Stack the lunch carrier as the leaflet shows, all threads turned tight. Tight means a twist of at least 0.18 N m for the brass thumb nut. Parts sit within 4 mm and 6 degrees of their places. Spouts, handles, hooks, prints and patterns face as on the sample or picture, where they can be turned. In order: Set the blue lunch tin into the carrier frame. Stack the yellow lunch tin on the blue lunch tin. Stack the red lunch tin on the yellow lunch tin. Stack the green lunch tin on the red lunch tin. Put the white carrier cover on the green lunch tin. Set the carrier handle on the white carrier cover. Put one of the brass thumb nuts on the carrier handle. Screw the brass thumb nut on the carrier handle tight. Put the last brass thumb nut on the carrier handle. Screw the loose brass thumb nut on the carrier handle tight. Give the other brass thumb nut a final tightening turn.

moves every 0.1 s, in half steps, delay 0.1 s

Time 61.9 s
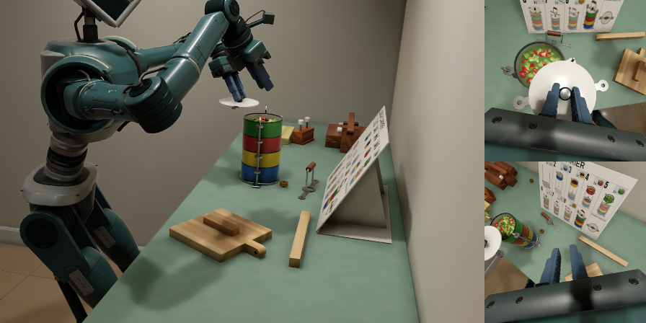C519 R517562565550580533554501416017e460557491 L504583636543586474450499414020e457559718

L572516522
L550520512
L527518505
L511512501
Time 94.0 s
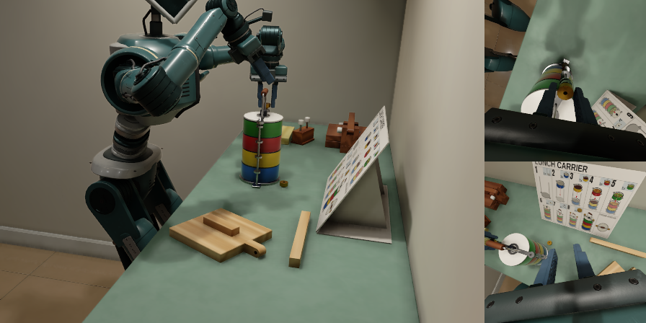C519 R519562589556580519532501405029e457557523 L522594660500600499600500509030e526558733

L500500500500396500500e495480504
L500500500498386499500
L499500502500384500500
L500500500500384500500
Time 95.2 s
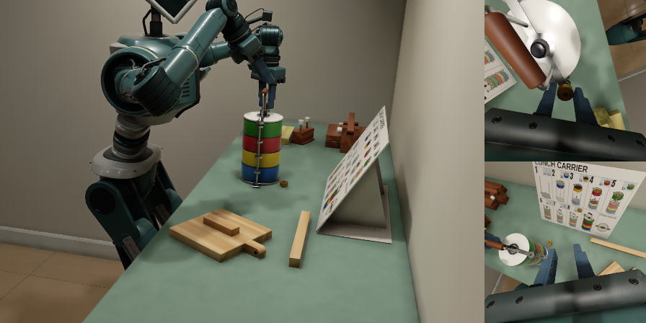C519 R519561589556580519532501405029e457557523 L522594660500600500429500570030e523547734

L500500500500384500500e492478503
L500500500500384500500
L500498500500384500500
L500500500500384500500
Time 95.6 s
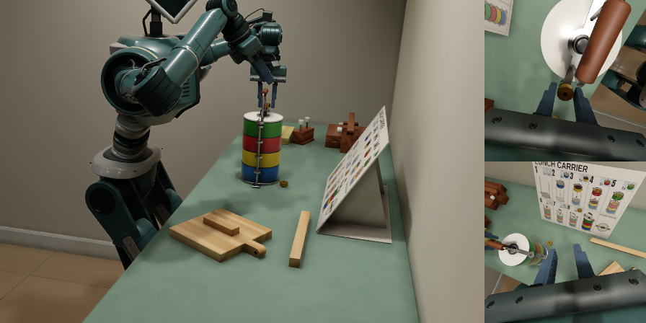C519 R519562589556580519532501405029e457557523 L522594660500600500400500495030e522543735

L500500500500384500500e491476500
L500500500501384498500
L500500500501384498500
L500500500500382500500
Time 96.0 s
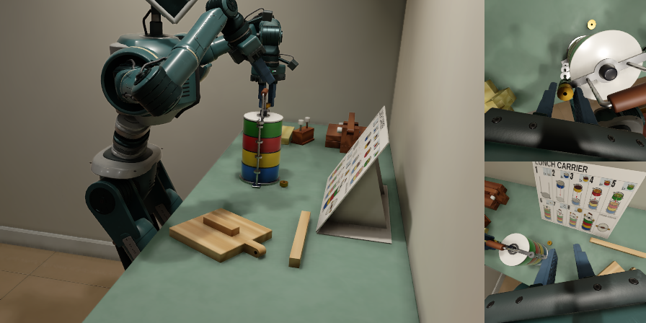C519 R519561589556580519532501405029e457557523 L522594660500600500436500423030e520539735

L500500500500384500500e487472500
L500500500500384500500
L500498500500384500500
L500500500500384500500
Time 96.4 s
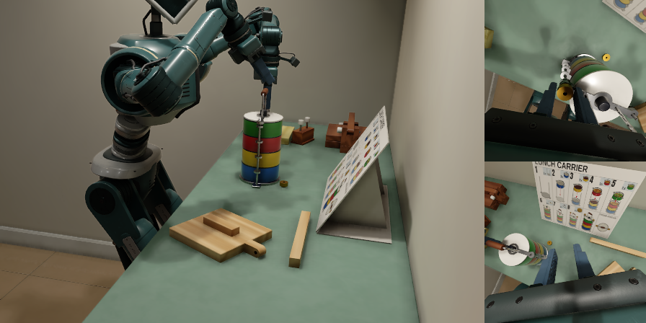C519 R519562589556580519532501405029e457557523 L522594660500600500514500401030e518534735

L500500500500384500500
L500500500500384500500e485468494
L500500500500408500500
L500500500501452498500
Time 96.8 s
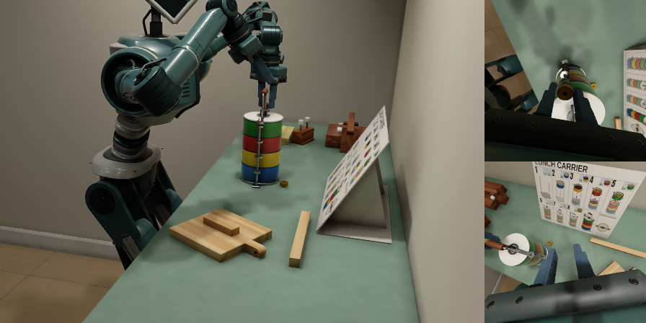C519 R519561589556580519532501405029e457557523 L522594660500600500583500444030e515528734

hold
L500500500500500500500
hold
L500500500500502500487
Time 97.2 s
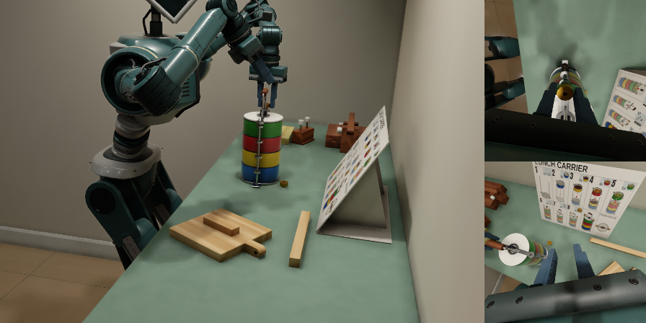C519 R519562589556580519532501405029e457557523 L522594660500600500593500462030e514526734

L500498500
L500498500500500500500
hold
L500498500500524500500
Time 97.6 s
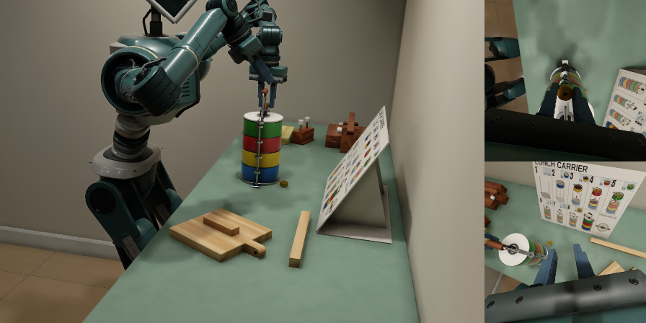C519 R519562589556580519532501405029e457557523 L522594660500600500592500462025e514527734

L500498500500566500500
L500498500500600500500
L500498500500612500500
L500498500500612500500
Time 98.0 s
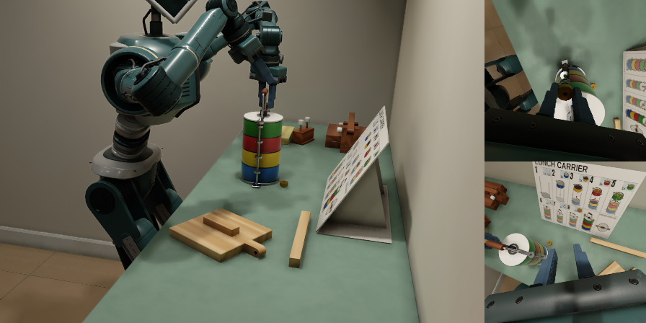C519 R519562589556580519532501405029e457557523 L522594660500600500570500429025e516530735

L500498500500612500500e511522501
L500498500502612501500
L500498500502614501500
L500498500502614501500
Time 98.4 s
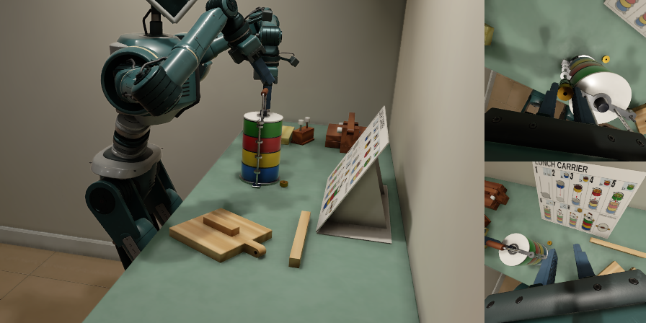C519 R519561589556580519532501405029e457557523 L522594660500600500498500400025e518535735

L500498500502614501500e507518499
L500498500502612501500
L500498500502612501500
L500498500502612501500
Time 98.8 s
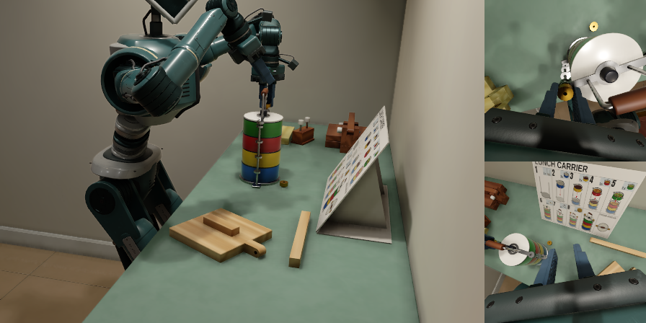C519 R519562589556580519532501405029e457557523 L522594660500600500420500441025e521541735

L500498500500614500500e507518499
L500498500500614500500
L500498500502614501500
L500498500502612501500e506516497
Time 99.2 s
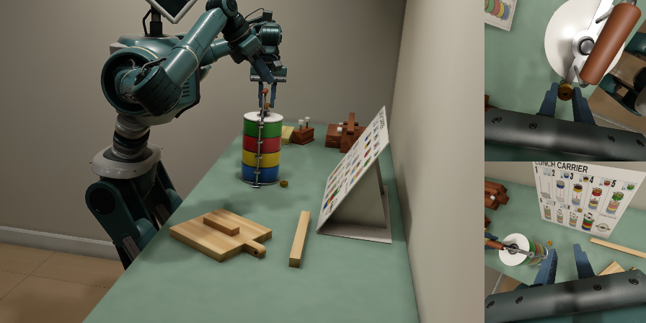C519 R519561589556580519532501405029e457557523 L522594660500600500400500507025e522544735

L500498500500612500500
L500498500502612501500
L500498500502614501500
L500498500500614500500e505512496
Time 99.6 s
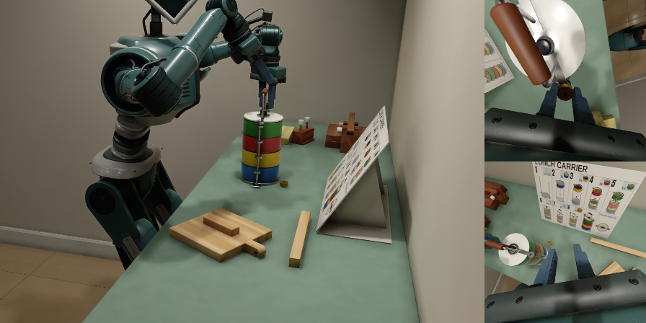C519 R519562589556580519532501405029e457557523 L522595660500600500436500577025e523549735

L500498500500614500500
L500498500502612501500
L500498500502612501500
L500498500500612500500e503510495
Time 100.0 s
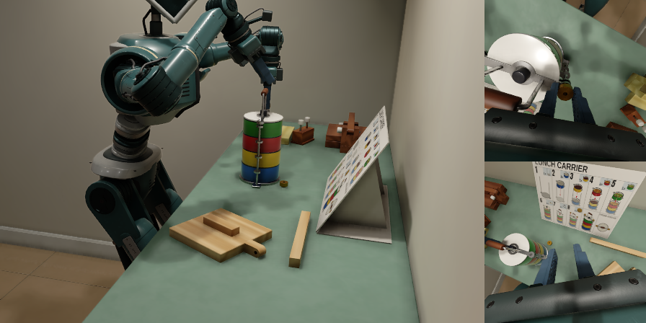C519 R519562589556580519532501405029e457557523 L522595660500600500511500599025e524552734

L500498500500614500500
L500498500500614500500
L501498498500614500500
L501498498500588500510
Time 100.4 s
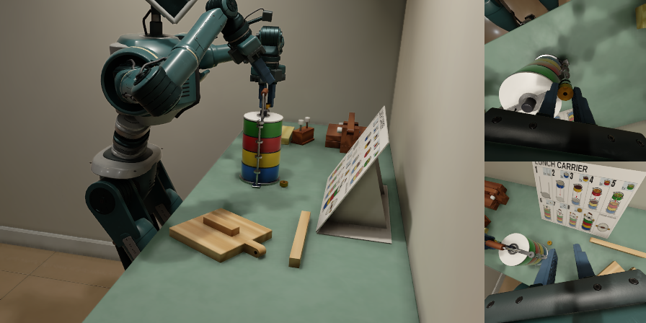C519 R519562589556580519532501405029e457557523 L522595660500600500585500552025e525557734

L501498498500546500505
hold
hold
L499502502500476500500
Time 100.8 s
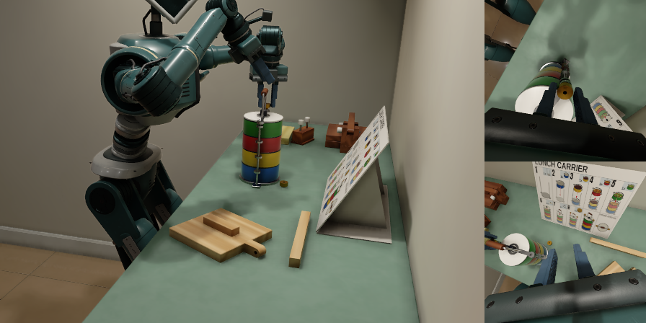C519 R519562589556580519532501405029e457557523 L522594660500600500597500524030e526557733

L499502502500432500500e496486503
L500500500500396500500
L500500500500384500500
L500500500500384500500e495478502
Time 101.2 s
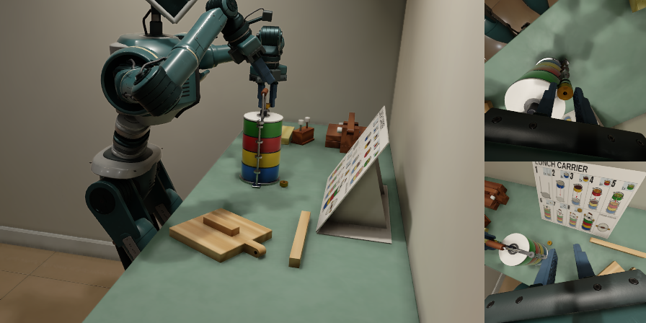C519 R519562589556580519532501405029e457557523 L522594660500600500579500561030e525555734

L499500502500384500500
L500498500500384500500
L500500500500384500500
L500500500500384500500
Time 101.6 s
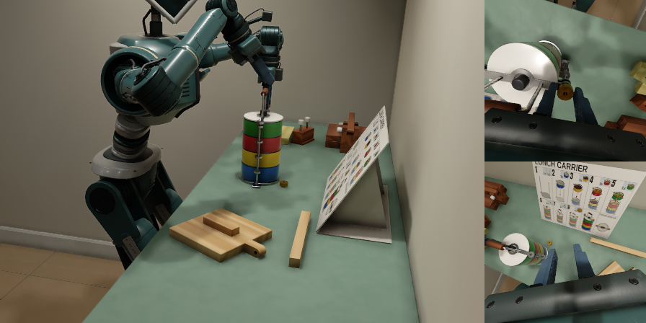C519 R519562589556580519532501405029e457557523 L522594660500600500498500600030e524551734

L498500499500384500500e494478503
L500500500500384500500
L500500500500384500500
L500500500500384500500
